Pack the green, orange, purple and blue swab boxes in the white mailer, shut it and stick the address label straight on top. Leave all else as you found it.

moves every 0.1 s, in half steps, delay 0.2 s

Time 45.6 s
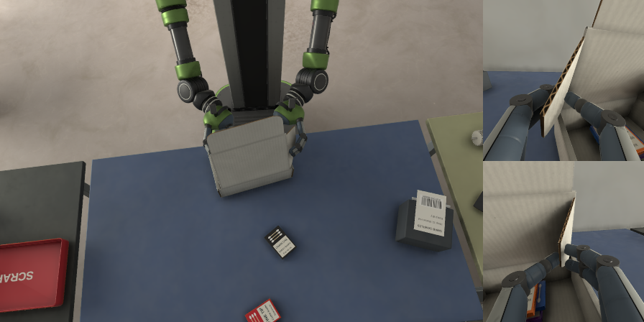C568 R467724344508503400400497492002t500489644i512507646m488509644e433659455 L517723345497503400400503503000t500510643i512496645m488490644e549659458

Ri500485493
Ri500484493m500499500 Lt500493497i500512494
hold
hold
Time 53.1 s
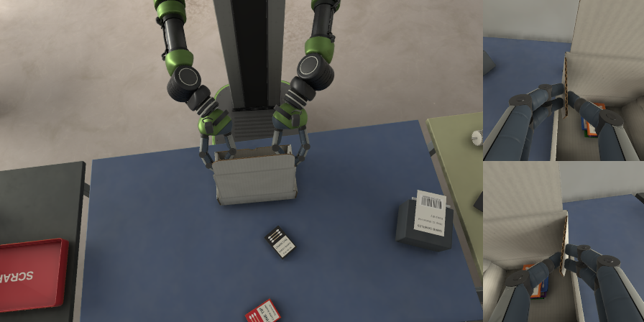C568 R468711330504556417400500496000t500493644i512509646m488506646e433658458 L517711332503556417400500496000t500509644i512494646m488495646e549658461

R495508515487490498500 L486506514487498498500
R495514521478490499500 L485512523478498497500
R499520526470494498500 L487518528471500498500
R500524530465496498500 L490522531467502497500
R500528530463498498500 L494526530464502496500
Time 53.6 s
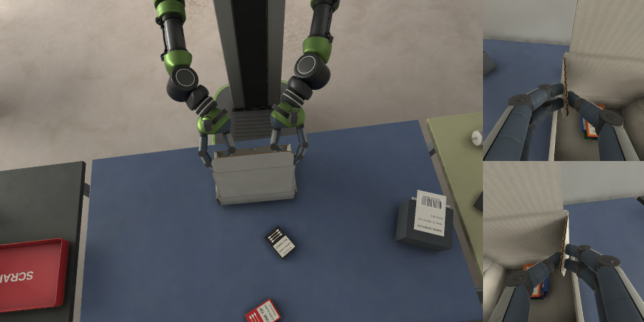C568 R468713332507547412400500492000t500493644i512509646m488506645e433658460 L515712335505547412400500494000t500509644i512493646m488495645e551657464

R498532530463498498500i500483493m500491497 L496532529463502497500i500516492m500507497
R496536529461498499500 L499536528460502495500
R493540528460496500500 L501538527457502494500
R490542525455496499500 L507540525455502493500
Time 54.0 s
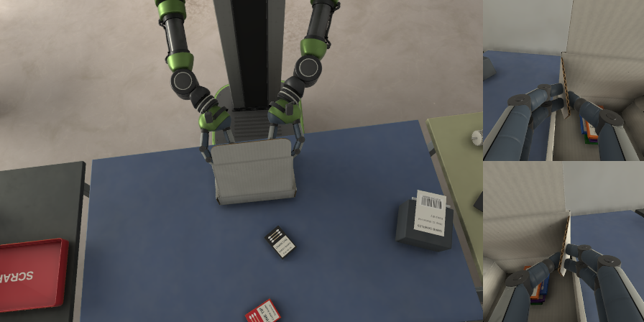C568 R467717337509529405400500491000t500492645i512510646m488506646e433657462 L515717340504529404400500496000t500509644i512493645m488495645e552657465

R487544522453498500500 L510540522455500493500
R485540518456498501500 L513538519457500492500
R486534514463498503500 L512532515461500493500
R490520508474498503500
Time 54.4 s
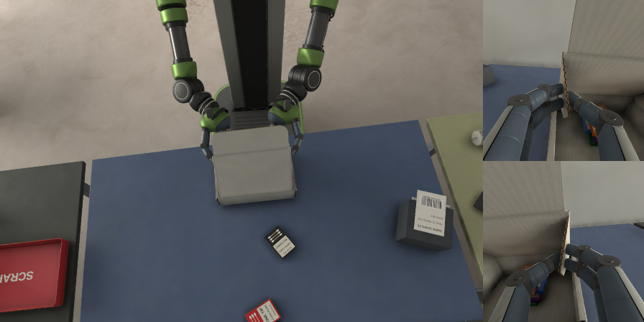C568 R466723341511506401401499489000t500492645i512509646m488506646e434659454 L515723343504506400400502496000t500509644i512494645m488495645e550658458

L506508504
hold
R499498503 L501498502i500514494
hold
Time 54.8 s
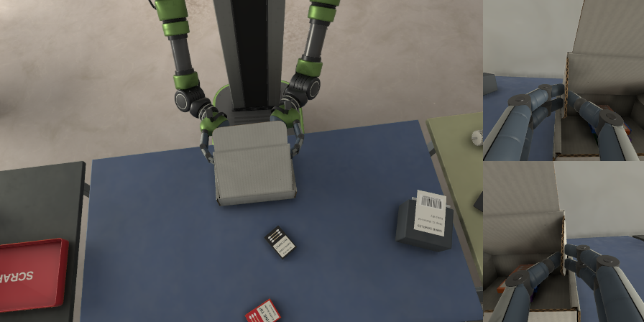C568 R465726341511495401401496489000t500492645i512508646m488506646e435659447 L517725344504496400400504496000t500509644i512494645m488494646e548659452

hold
Li500513494m500507497
L501498502t500494497i500507497m500503498
L503498503t500501500i500499500m500499500
L506500504t500502500i500498500m500499500
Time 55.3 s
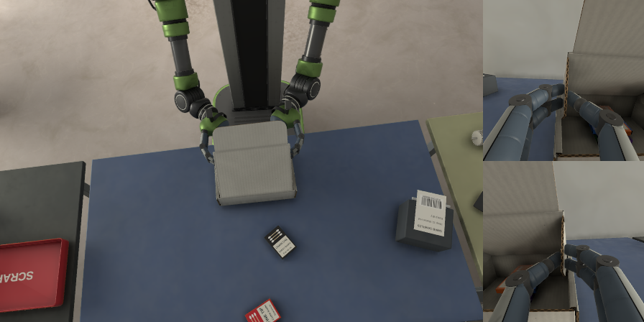C568 R464726342511495401401496489000t500492645i512508646m488506646e435659447 L517725345504495400400504496000t500509644i512494645m488494646e548659452

L505500509t500503500i500497500m500497500
L501498532t500503500i500497500m500496500
L497496556t500509500i500490500m500489500
L496490576500504494500t500515501i500483501m500483501
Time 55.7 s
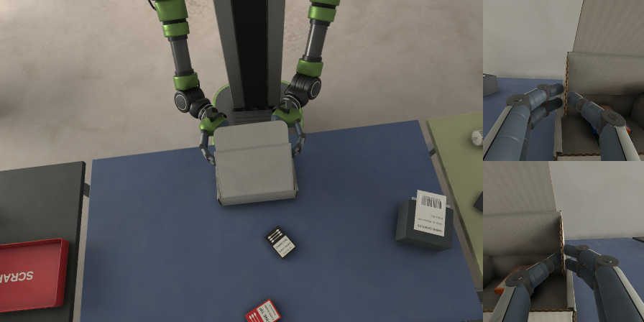C568 R464726341511495401401496489000t500492645i512507646m488507646e435659447 L517725346504495400400504496005t500513645i512491645m488491646e548659453

L497482584503506486500m500485501
Rt500514493i500486493m500489495 L493468575506512475500i500490501
L488454562506514464500i500495500m500495500
L484444544508516457500m500498500
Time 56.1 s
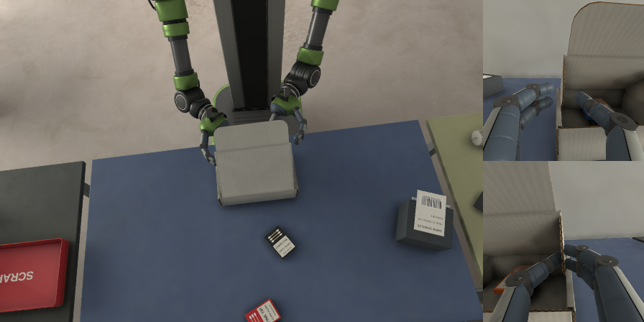C568 R464726342511495401401496489000t500492645i512507646m488507646e435659447 L516723358500497400401510499034t500527646i512475646m488475647e554657466

L480440533506516453500t500501500
L477436523506514451500
L476438517504514452500
L479444512501510457500
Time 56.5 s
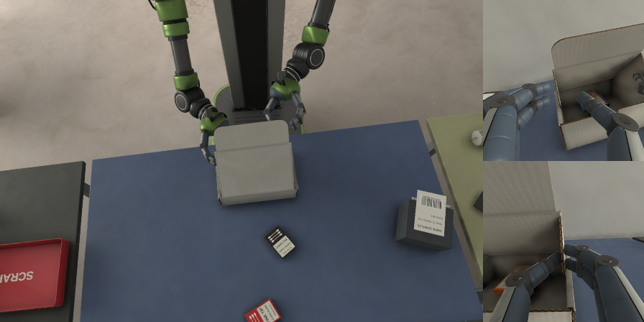C568 R464726342511495401401496489000t500492645i512507646m488507646e435659447 L513714364491502400406534509038t500528646i512473646m488473647e560652479

L481452507500508464500
L482460504497506469500
L484464502498506471500
L484466502497504474500
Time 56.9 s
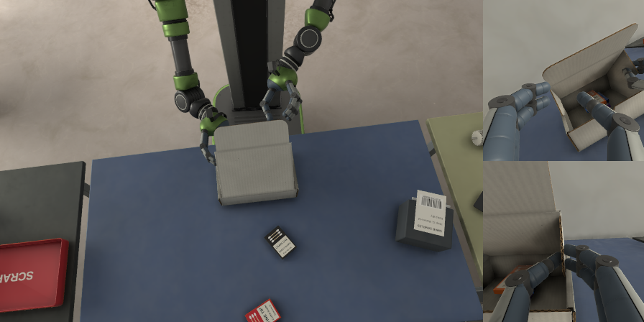C568 R465726342511495401401496489000t500492645i512507646m488507646e435659447 L509706366486506401418555515038t500528646i512473646m488473647e566649483

L484468502497504475500
L483468500498504477500
L483470500498504477500
L480468499498504471500
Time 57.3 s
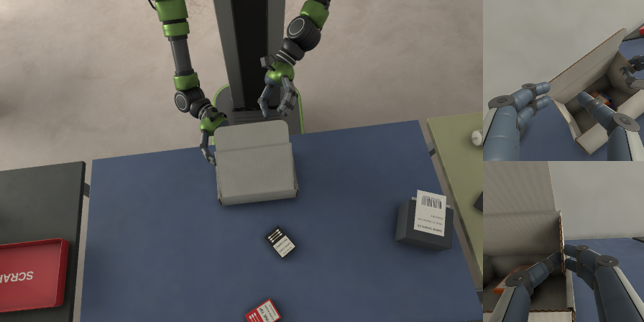C568 R465726342511495401401496489000t500492645i512507646m488507646e435659447 L506701366484507401425564516038t500528646i512473646m488473647e570648483

L478464497497502467500
L476460494496502461500
L473454491495500457500
L470450488494500453500
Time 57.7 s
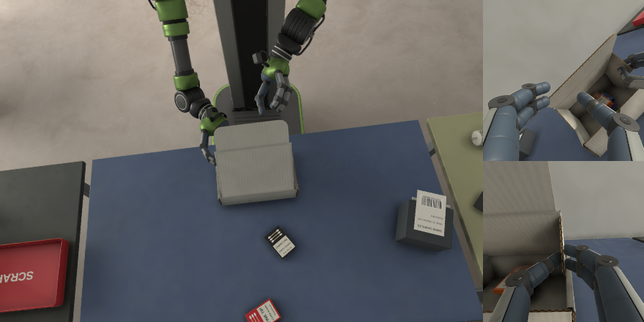C568 R465726342511495401401496489000t500492645i512507646m488507646e435659447 L502695365483509402440578518038t500528646i512473646m488473647e574648480

L466448483493500451500
L463448481492498450500
L462452478492496450500
L461458474494496449500
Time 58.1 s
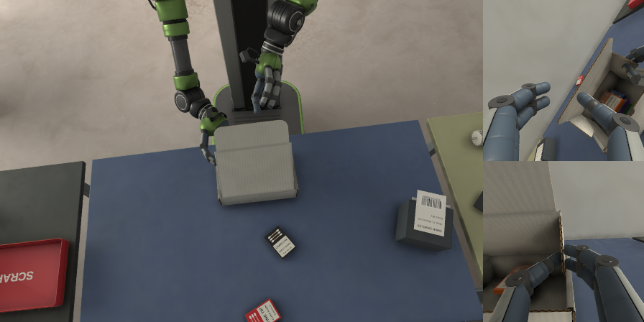C568 R465726342511495401401496489000t500492645i512507646m488507646e435659447 L497689363485510402460590515038t500528646i512473646m488473647e575651472

L459464470494494449500
L462472465495494451500
L468486454495494457500
L477504453495494468500
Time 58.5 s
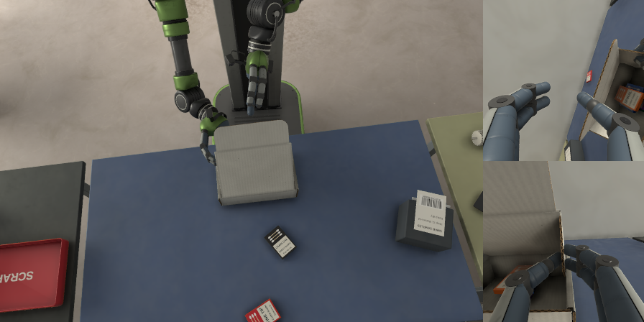C568 R465726342511495401401496489000t500492645i512507646m488507646e435659447 L491683358490510401486598511038t500528646i512473646m488473647e569655462

L486526469495496481500
L494538489492498490500
L498534507486498497500
Rt500509496i500492496m500493497 L499524515481500501500
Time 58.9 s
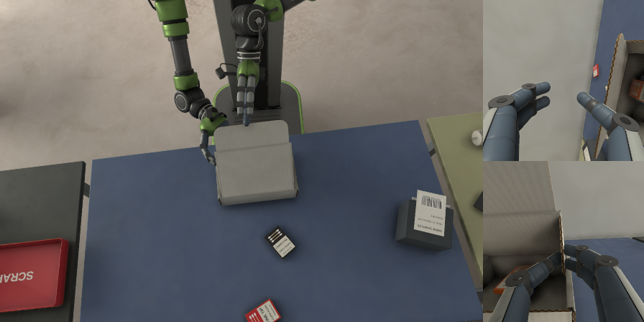C568 R464726341511495401401496489000t500492645i512507646m488507646e435659447 L488685352494508401500600508038t500528646i512473646m488473647e561657457

Rt500501499i500498499m500499499 L500514517479500501500
Rt500499500i500501500m500501500 L499510515482500502500
Rt500498500i500502500m500502500 L500506511487500500500
Rt500497500i500503500m500503500 L500504506t500502500
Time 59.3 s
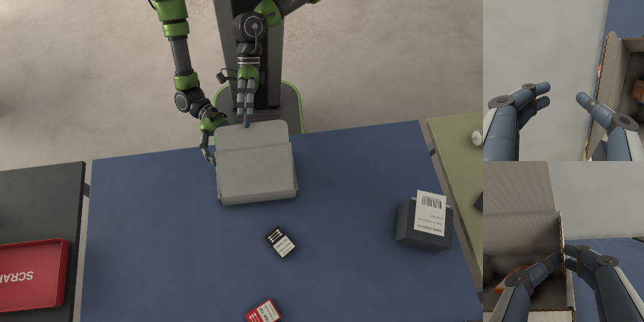C568 R464726342511495401401496489000t500491645i512508646m488508646e435659447 L488688354494498400500600498036t500527645i512473646m488473647e563657457

Rt500494500i500506500m500507500 Lt500503500
Rt500485500i500514500m500515500
Rt500483500i500517500m500517500
Lt500504501
